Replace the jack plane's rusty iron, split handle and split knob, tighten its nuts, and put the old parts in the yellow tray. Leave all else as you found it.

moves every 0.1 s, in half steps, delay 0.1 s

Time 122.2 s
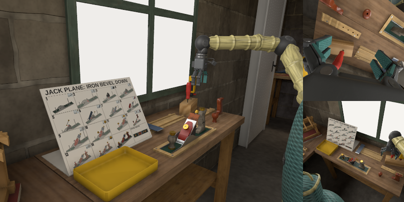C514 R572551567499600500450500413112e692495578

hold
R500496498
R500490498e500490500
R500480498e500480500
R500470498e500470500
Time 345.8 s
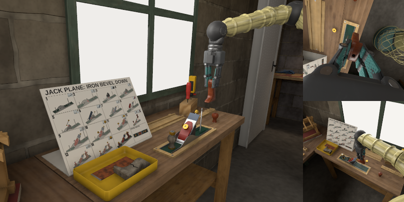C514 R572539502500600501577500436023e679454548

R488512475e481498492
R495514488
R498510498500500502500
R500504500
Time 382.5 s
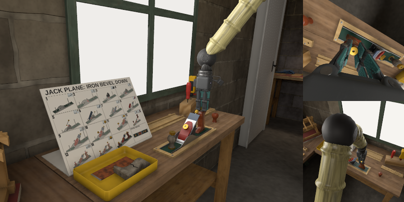C514 R564568507499600500442500419018e634416477

R500500498502610498500
R500500498502610498500
R500500500502610498500
R500500500500612498500
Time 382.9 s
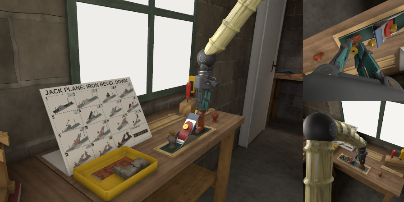C514 R564568506499600500400499500018e624418456

R500500500500612498500
R500500500502612498500
R500500500502604498500
R500500500502564498500
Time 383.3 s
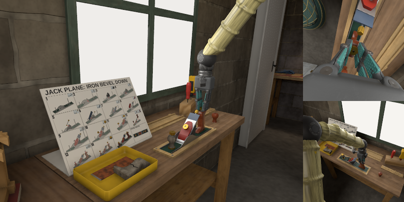C514 R564568506499600500426499567018e618423443

hold
R502500500500502500500
hold
R500500500500500500511
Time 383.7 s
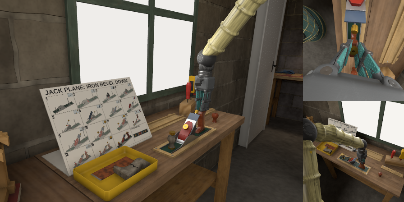C514 R564568506499600501440499580018e615426437

hold
hold
hold
R502498498500492500500
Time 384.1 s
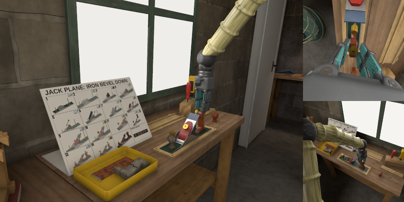C514 R564568506499600500440499580030e615426437

R502500498500452500500
R500500500500410500500
R502500502500392500500
R502500500500388500500
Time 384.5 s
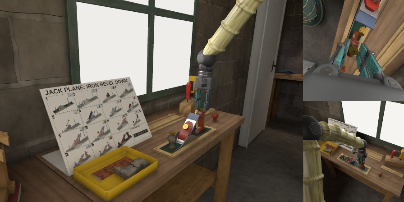C514 R565568507499600501407499536030e620421448

R500498498500388500500
R500498498500388500500
R500498500500390500500
R500500500500390498500
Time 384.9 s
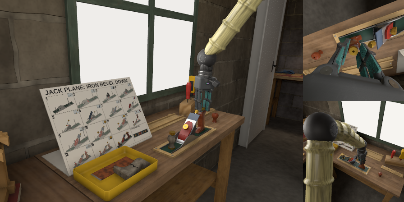C514 R565568506499600501411500453030e628417464

R500498500500388500500
R500500498498388500500
R500500500498390500500
R500500500500388500500
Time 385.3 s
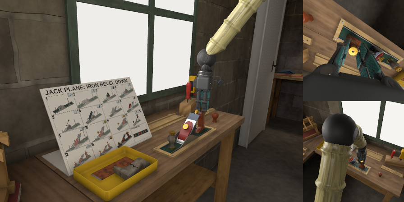C514 R565568506500600500466500406030e634416477

R500498500500388500500
R500498498500390500500
R500500498500390500500
R500500500498388500500
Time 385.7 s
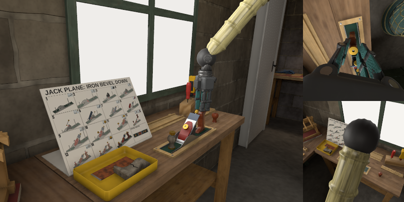C514 R564568506500600501557501418030e643420497

R500500500498388500500e541534585
R500500500500390500500
R502500498500388500500
R500500498500388500500
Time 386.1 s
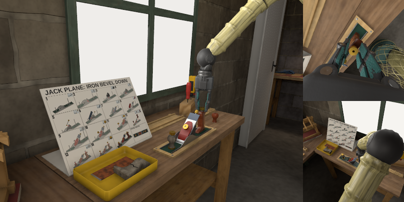C514 R564568507500600501597500477030e649425511

R500500498500390500500
R500500500498390500500e533552567
R500498500498388500500
R500498500500388500500
